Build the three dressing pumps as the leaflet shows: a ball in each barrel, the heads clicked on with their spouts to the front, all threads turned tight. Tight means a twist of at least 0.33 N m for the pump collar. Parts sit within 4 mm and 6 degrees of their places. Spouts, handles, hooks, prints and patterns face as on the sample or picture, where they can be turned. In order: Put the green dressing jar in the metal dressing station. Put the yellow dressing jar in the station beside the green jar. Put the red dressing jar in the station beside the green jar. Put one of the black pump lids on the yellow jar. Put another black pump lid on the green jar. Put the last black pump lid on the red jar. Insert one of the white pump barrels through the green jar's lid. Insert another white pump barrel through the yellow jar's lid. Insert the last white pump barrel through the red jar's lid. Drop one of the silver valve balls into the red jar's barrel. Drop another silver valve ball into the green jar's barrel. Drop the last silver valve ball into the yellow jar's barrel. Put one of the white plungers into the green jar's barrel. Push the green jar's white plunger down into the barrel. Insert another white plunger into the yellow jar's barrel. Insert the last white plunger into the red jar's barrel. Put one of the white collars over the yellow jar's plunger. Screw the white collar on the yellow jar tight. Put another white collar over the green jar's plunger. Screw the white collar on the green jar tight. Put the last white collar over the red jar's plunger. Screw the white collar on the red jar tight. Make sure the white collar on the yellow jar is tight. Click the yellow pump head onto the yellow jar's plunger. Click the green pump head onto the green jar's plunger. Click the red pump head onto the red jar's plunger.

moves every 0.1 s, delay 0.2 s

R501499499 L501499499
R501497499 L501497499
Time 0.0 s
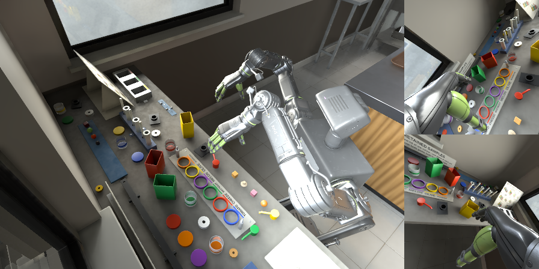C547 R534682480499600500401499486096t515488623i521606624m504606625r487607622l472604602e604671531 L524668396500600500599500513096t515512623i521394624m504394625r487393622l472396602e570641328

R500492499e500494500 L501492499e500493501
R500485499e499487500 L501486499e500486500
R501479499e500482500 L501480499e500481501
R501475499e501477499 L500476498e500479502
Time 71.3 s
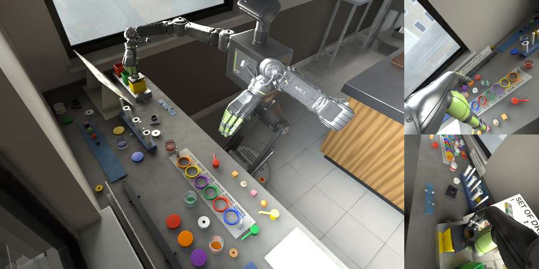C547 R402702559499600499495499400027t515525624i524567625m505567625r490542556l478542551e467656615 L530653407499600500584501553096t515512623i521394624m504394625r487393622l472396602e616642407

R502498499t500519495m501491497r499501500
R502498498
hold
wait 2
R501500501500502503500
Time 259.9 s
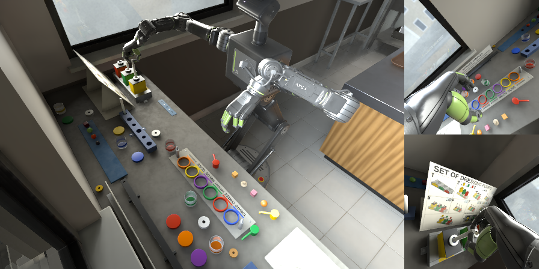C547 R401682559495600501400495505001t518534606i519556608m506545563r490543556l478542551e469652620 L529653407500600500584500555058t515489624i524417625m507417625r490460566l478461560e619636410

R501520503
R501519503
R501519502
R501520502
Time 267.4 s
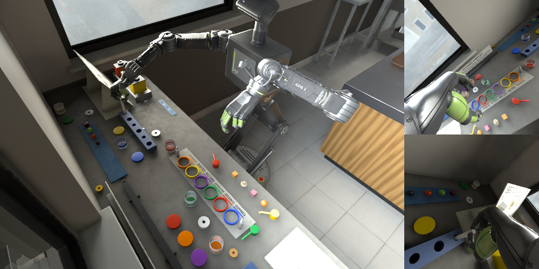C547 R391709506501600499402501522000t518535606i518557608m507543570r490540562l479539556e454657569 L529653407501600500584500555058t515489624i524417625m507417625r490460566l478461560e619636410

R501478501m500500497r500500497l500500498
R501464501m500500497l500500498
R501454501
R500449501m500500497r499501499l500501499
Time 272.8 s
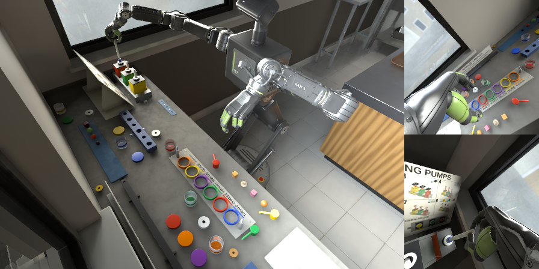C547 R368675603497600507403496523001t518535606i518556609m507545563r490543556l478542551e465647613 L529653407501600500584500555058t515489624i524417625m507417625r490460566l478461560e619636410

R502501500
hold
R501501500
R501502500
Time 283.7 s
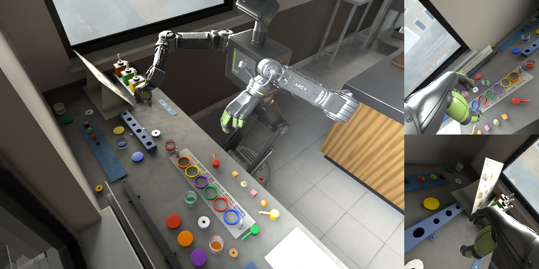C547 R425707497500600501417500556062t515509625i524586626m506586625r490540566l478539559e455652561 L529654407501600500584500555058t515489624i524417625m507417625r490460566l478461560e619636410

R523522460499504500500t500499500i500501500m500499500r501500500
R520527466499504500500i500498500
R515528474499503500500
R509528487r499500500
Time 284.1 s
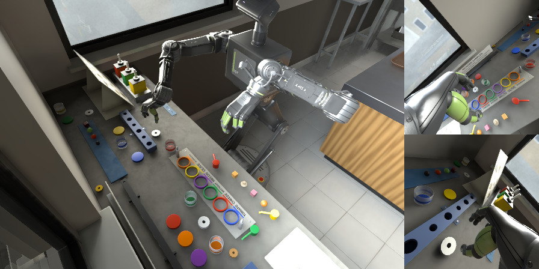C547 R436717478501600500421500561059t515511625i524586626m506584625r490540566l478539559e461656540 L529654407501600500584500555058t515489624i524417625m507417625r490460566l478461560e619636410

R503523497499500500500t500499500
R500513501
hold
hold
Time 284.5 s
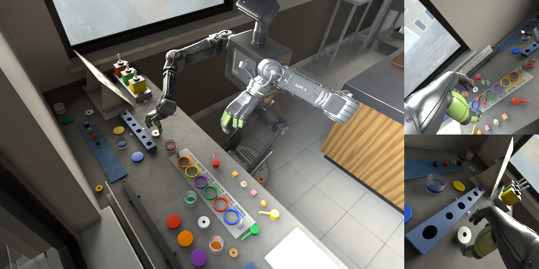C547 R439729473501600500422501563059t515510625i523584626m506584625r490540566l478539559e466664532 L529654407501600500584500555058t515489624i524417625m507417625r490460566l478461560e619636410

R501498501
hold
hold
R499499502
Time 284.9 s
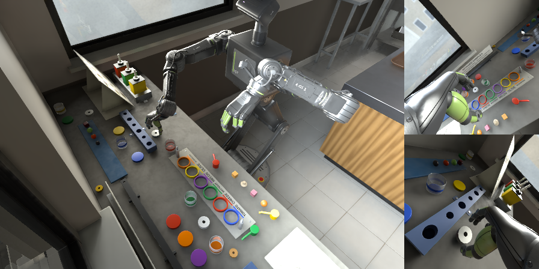C547 R439729473501600500422501563060t515510625i523584626m506584625r490540566l478539559e466664532 L529653407500600500584500555058t515489624i524417625m507417625r490460566l478461560e619636410

R499499503
hold
hold
hold
R501505502
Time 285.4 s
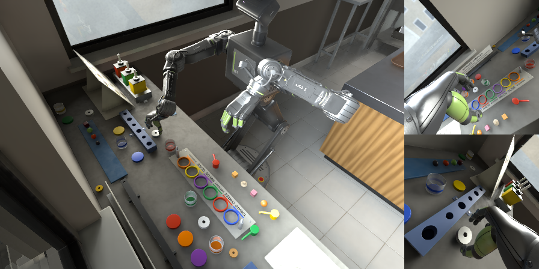C547 R438729473501600499422501563060t515510625i523584626m506584625r490540566l478539559e466664532 L529654407501600500584500555058t515489624i524417625m507417625r490460566l478461560e619636410

R501511502
R501513501
R501512501t500504500i500496500m500495500
R500509502e503502496
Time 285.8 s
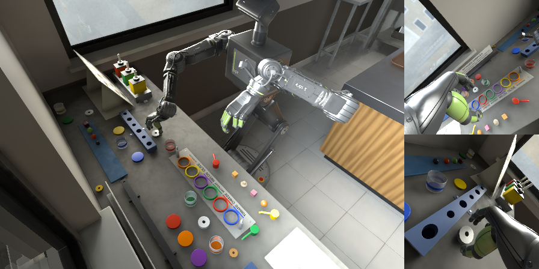C547 R438733473501600499422501563060t515510625i523584626m506584625r490540566l478539559e466666532 L529654407501600500584500555058t515489624i524417625m507417625r490460566l478461560e619636410

R500505502t500504500i500495500m500495500e502500497
Rt500504500i500495500m500495500
Rt500504500i500495500m500495500
Rt500504500i500495500m500495500
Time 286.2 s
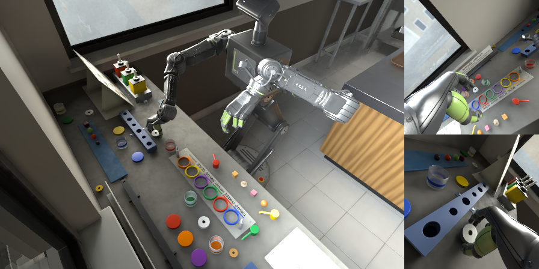C547 R438736473501600500422501563051t515513625i523580626m506579626r490540566l478539559e467667531 L529654407501600500584500555058t515489624i524417625m507417625r490460566l478461560e619636410

Rt500504500i500495500m500495500
Rt499500500i500494500m500499500
Rt500501500i500499500m500499500
Rt500509498i500497499m500496498r500500499l501500499
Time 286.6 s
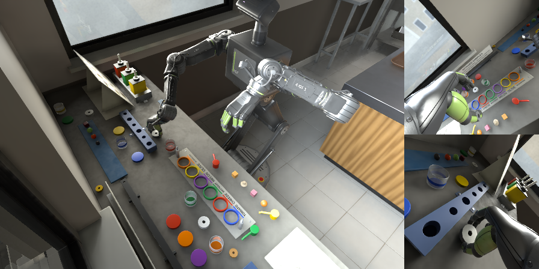C547 R439736473501600499422501563043t515516625i524574626m506574626r490540566l478539559e467667531 L529653407501600500584500555058t515489624i524417625m507417625r490460566l478461560e619636410

Rt502519496i499493498m500492497r500500497l501500497
Rt502524495i499490498m500489497
Rt502522496i499490498m500489497r500500497l501500497
R500498502i499489498m500488497r500500497l501501498
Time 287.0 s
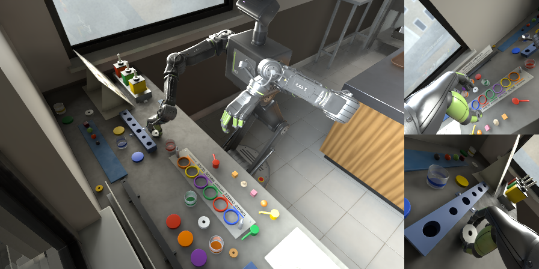C547 R439736473501600500422501563040t515518624i524573625m506573625r490540564l479539557e467667531 L529653407501600500584500555058t515489624i524417625m507417625r490460566l478461560e619636410

R500490502l501501498
R500479502r500500497l500500498
R500465503500498500500
R498457507500495500500t501522495r500501497l500500498
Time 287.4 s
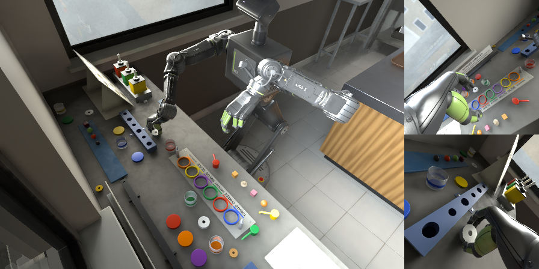C547 R438734473501600500422501563039t515518624i524572625m506573625r490540561l479540555e466667531 L529654407501600500584500555058t515489624i524417625m507417625r490460566l478461560e619636410

R492460519500487500500
R487468532500477499500e478474548
R483474541499471499500t502522495r500501499l500501499e478474562
R483477544499469499500e483481569
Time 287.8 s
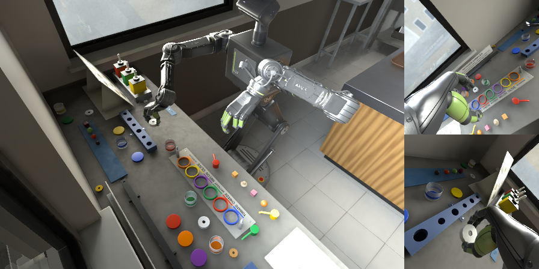C547 R436717478501600500414501550039t515518624i524572625m506573625r490540558l479540552e461658539 L529654406500600500584500555058t515489624i524417625m507417625r490460566l478461560e619636410

R483477543499468500500e490486570
R484480542500468500500r500501499l500501499e497491570
R483479542500468500500
R483479542500468499500
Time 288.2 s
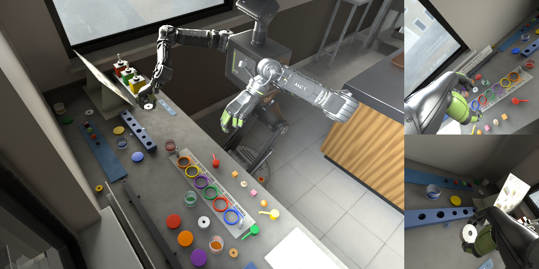C547 R428707497501600499400501505039t515518624i524572625m506573625r490541557l478541552e454649569 L529653407501600500584500555058t515489624i524417625m507417625r490460566l478461560e619636410

R483479543500468499500r499501499
R482478543500468500500
R482478543500468500500
R482478542500467499500
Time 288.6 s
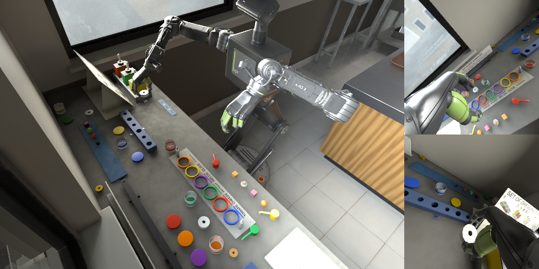C547 R421698515502600499409501458039t516518624i524572625m506573625r490542556l478542551e458648599 L529653407500600500584500555058t515489624i524417625m507417625r490460566l478461560e619636410

R482479542500467499500
R483480541500468500500
R483482541500467500500
R483485541499467500500
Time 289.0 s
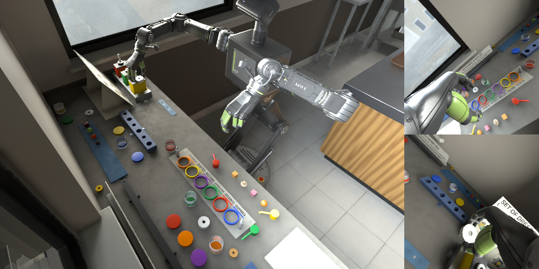C547 R412689534502600499439501420039t516518624i524572625m506573625r490543556l478542551e466650615 L529653407501600500584500555058t515489624i524417625m507417625r490460566l478461560e619636410

R484490540499468500500e497497494
R485495538500469501500
R489501529500476501500
R493506519500485500500
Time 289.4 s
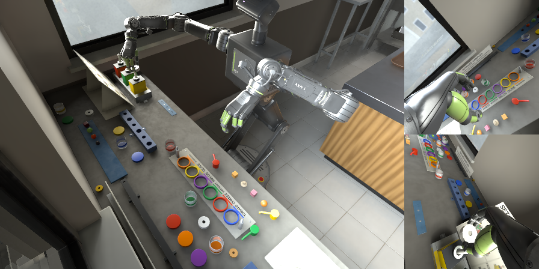C547 R405684552502600499483500401039t516518624i524572625m506573625r490543556l478542551e467650617 L529653407501600500584500555058t515489624i524417625m507417625r490460566l478461560e619636410

R497504509500492500500
hold
hold
hold
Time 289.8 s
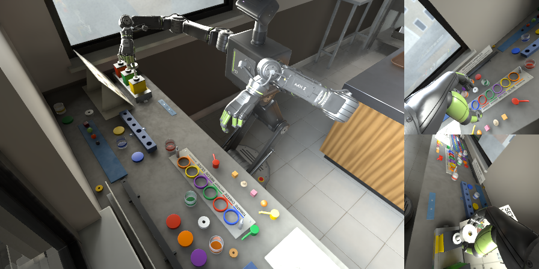C547 R402686559502600499503499400039t516518624i524572625m506573625r490543556l478542551e464651612 L529653407501600500584500555058t515489624i524417625m507417625r490460566l478461560e619636410

hold
R501500500
hold
hold
hold
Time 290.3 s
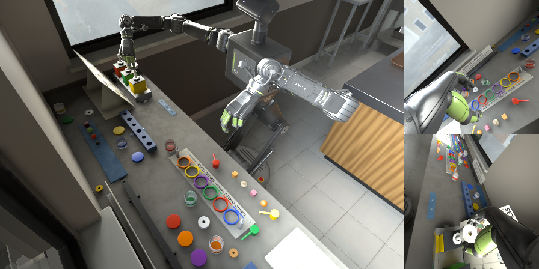C547 R402686559502600499503499400039t516518624i524572625m506573625r490543556l478542551e464651612 L529653407501600500584500555058t515489624i524417625m507417625r490460566l478461560e619636410

R502498500
hold
hold
R501499500
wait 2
R501503500501500504500
R502506499501500507500
R502504500501500505500
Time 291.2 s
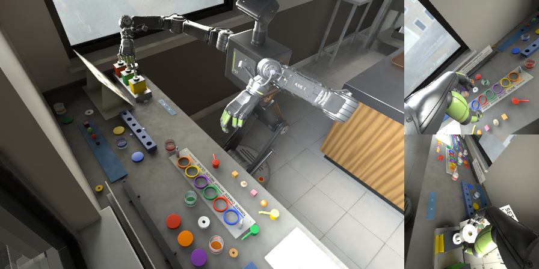C547 R402686558501600499503499400039t516518624i524572625m506573625r490543556l478542551e464651612 L529653407501600500584500555058t515489624i524417625m507417625r490460566l478461560e619636410

R501500501500500502500
hold
hold
hold
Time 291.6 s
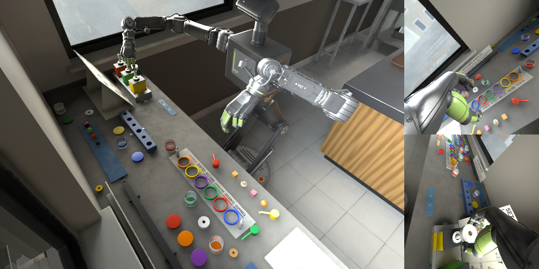C547 R402688558495600500503501400039t516518624i524572625m506573625r490543556l478542551e465651615 L529653407501600500584500555058t515489624i524417625m507417625r490460566l478461560e619636410

hold
Rt503522495
hold
hold
R502499500
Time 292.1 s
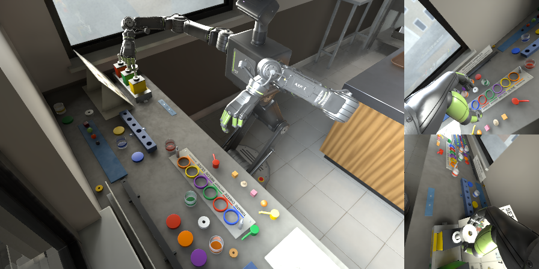C547 R402688558495600500503501400039t516518624i524572625m506573625r490543556l478542551e465652615 L529653407501600500584500555058t515489624i524417625m507417625r490460566l478461560e619636410

R502500500
R501501501
R501501501
R501501500
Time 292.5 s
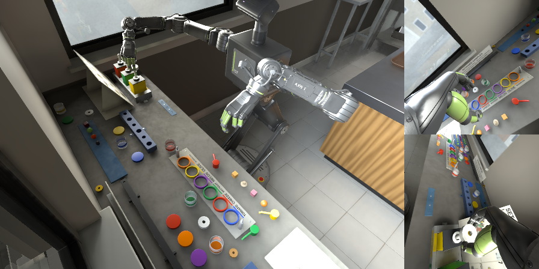C547 R402688558495600500503501400039t517518624i524572625m506573625r490543556l478542551e465652615 L529653407501600500584500555058t515489624i524417625m507417625r490460566l478461560e619636410

R502502500
R502504500
R501505500
R501505500t500522495m500490497
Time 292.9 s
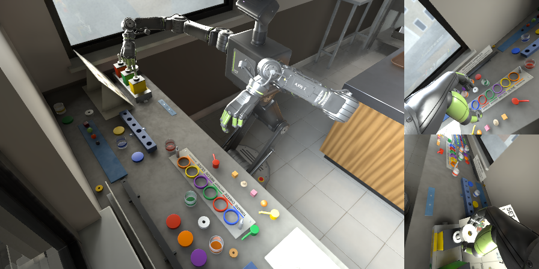C547 R402689558495600500503501400039t517518624i524572625m506573625r490543556l478542551e465652615 L529653407501600500584500555058t515489624i524417625m507417625r490460566l478461560e619636410

R501505500
R501506501
R502505501
R502502500
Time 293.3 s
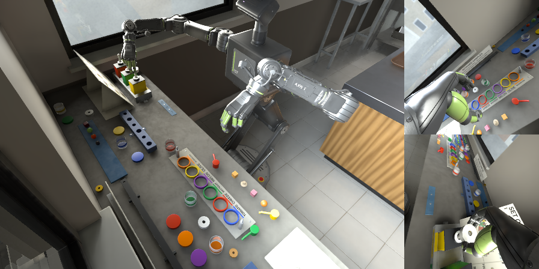C547 R402692558495600500503501400039t516518624i524572625m507573625r490543556l478542551e466653616 L529653407501600500584500555058t515489624i524417625m507417625r490460566l478461560e619636410

R501500500
hold
hold
hold
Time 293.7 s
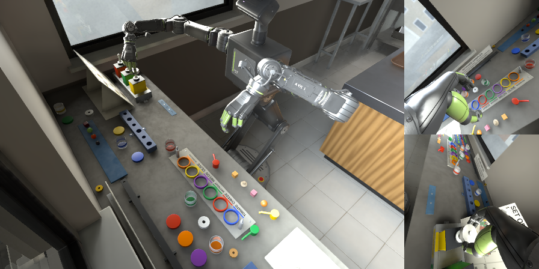C547 R402694558495600500503501400039t516518624i524572625m507573625r490543556l478542551e466654616 L529653407501600500584500555058t515489624i524417625m507417625r490460566l478461560e619636410

R501504500
R502510500
R502515500
R502516500
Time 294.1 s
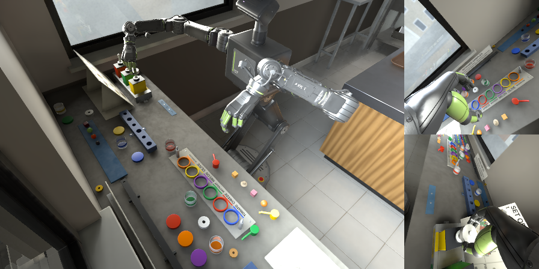C547 R402695558495600500503501400039t516518624i524572625m507573625r490543556l478542551e466654616 L529653407501600500584500555058t515489624i524417625m507417625r490460566l478461560e619636410

R501514500
R501511500
hold
R502500500
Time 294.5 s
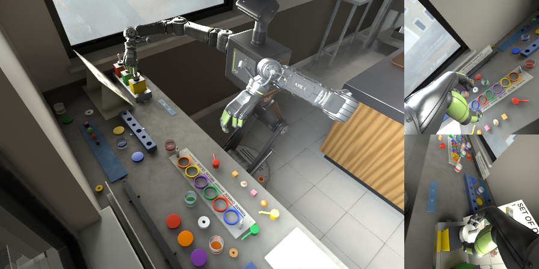C547 R402702558495600501503501400039t516518624i524572625m507573625r490543556l478542551e466656616 L529653407501600500584500555058t515489624i524417625m507417625r490460566l478461560e619636410

R502500500
hold
R501500500500502500500t502525494i498488497m499488496
R501500500500511500500t502526493
R501500500500522500500i498487497
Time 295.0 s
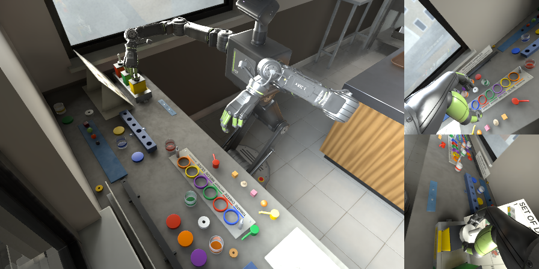C547 R402703558495600500503500400039t516518624i524572625m507573625r490543556l478542551e466656617 L529653407501600500584500555058t515489624i524417625m507417625r490460566l478461560e619636410

R501500500500533500500t503527493e515496519
R501500500501540501500
R501500501500542501500
R501500500500541501500
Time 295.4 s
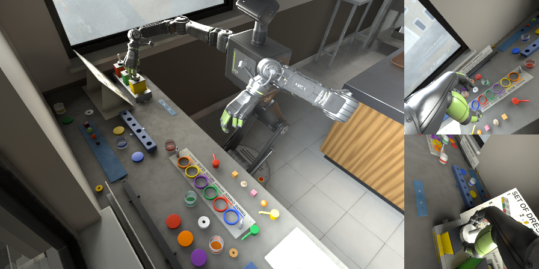C547 R402703558495600502472501404039t515518624i524572625m506572625r490543556l478542551e470656622 L529653407501600500584500555058t515489624i524417625m507417625r490460566l478461560e619636410

R500500500500541500500
R500500500500542500500
R500500500501543501500
R501500500501545501500e487494483
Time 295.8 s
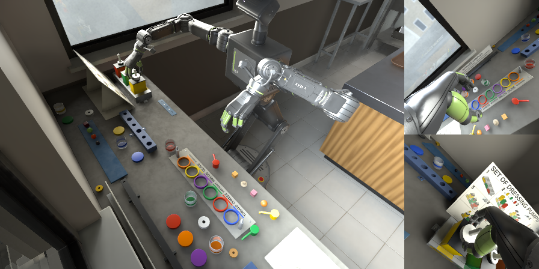C547 R402703558497600504422501438039t515518624i524572625m506573625r490543556l478542551e474655627 L529653407501600500584500555058t515489624i524417625m507417625r490460566l478461560e619636410

R501500500501548500500
R500500501501549500500
R500500501501549501500
R501500501501550501500e479493460
